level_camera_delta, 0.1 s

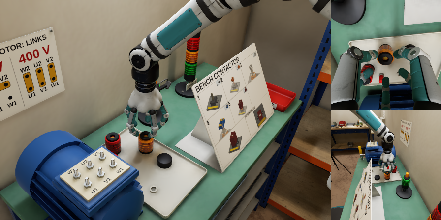R -38 630 735, 1 100 -1, -13 -1 -99, 62, tips 0 -39 147, 37 -12 146, 23 32 147, -23 31 146, -37 -12 147. Camera 737, 2 61 80, 100 -4 0

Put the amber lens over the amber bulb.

R500514502500500500501t500500500i500500500m500500500r500500500l500500500
